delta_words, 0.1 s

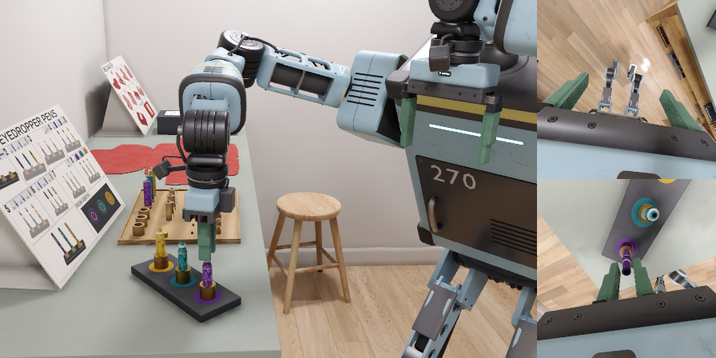R -95 415 839, -1 100 0, 13 0 99, 21. L 259 200 757, 0 100 0, -71 0 71, 110. Base. Camera 526, 1 32 95, 100 -2 0

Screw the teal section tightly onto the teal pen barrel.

R up 5 open 6 B500500500
